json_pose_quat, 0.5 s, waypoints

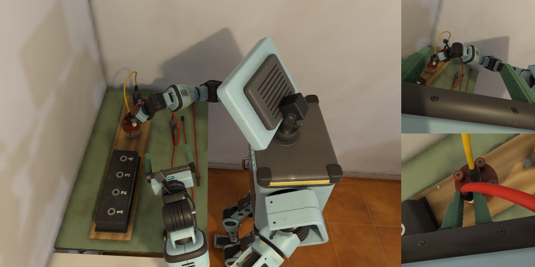R 609 -357 165, 58 -20 -79, -32 -95 1, 16. L 406 100 534, 21 -97 -7, -96 -22 19, 110. Base. Camera 359 615 1266, -5 -63 -77, -100 -2 9
{"right": {"position": [0.609, -0.357, 0.165], "rotation": [0.055, 0.935, -0.152, 0.317], "gripper": 0.016}, "left": {"position": [0.406, 0.100, 0.534], "rotation": [0.477, 0.612, -0.401, 0.486], "gripper": 0.110}, "base": [0.000, 0.000, 0.000]}

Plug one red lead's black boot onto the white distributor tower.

{"right": {"position": [0.608, -0.357, 0.156], "rotation": [0.054, 0.935, -0.152, 0.315], "gripper": 0.000}}
